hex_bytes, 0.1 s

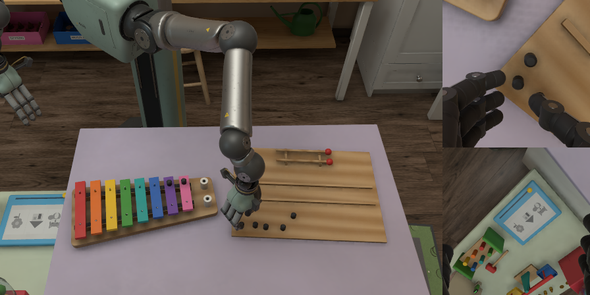R -610 1006 954, 0 100 0, 78 0 -63, 126, tips 0 -75 145, 23 74 147, 0 74 147, -23 74 147. L 66 1142 653, -4 100 -1, 82 4 58, 24, tips 0 22 145, 23 -20 147, 0 -20 147, -23 -20 147. Base. Camera 1210, 0 79 62, 100 -1 0

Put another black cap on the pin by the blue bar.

8008008008008008000008008008008008008008008008008008008007F780D867800800800CE9800800800800800800800800800800800800800800800
